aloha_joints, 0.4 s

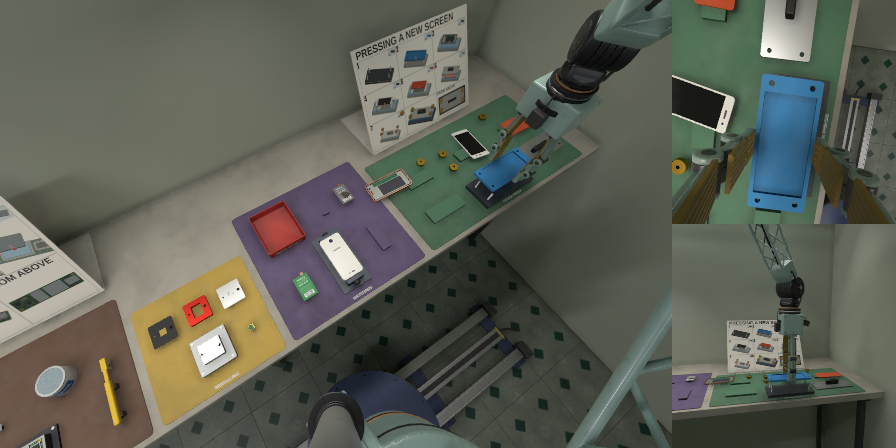R joints -29 46 100 0 35 35, 730 384 82, 0 -1 -100, -10 -100 1, 75. Torso joints 155. Base. Camera 19 260 742, 28 36 -89, 79 -61 0
[-0.503, 0.796, 1.743, -0.006, 0.608, 0.605, 0.43, 0.155, 0.000, 0.000, 0.000]

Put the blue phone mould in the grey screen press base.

[-0.504, 0.796, 1.745, 0.004, 0.599, 0.597, 0.37, 0.155, 0.000, 0.000, 0.000]
